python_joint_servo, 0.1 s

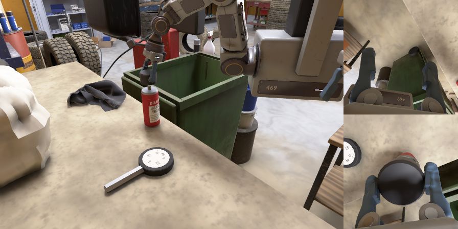R joints 155 6 -111 126 -53 -32 -21, 93 -530 220, 22 -27 -94, -78 -63 0, 67. L joints 158 -13 43 72 38 -81 7, 368 -8 305, 0 0 -100, 0 -100 0, 72. Torso joints 579. Base. Camera 854 -291 527, -84 -17 -52, -18 98 -2
right.servo_j([2.709, 0.108, -1.941, 2.200, -0.923, -0.551, -0.364])
right.gripper.move(0.067)
left.servo_j([2.754, -0.235, 0.751, 1.261, 0.664, -1.406, 0.117])
left.gripper.move(0.072)
torso.move(0.579)
base.move(0.000, 0.000, 0.000)

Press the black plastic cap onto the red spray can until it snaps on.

right.servo_j([2.707, 0.106, -1.945, 2.205, -0.922, -0.554, -0.370])
right.gripper.move(0.062)
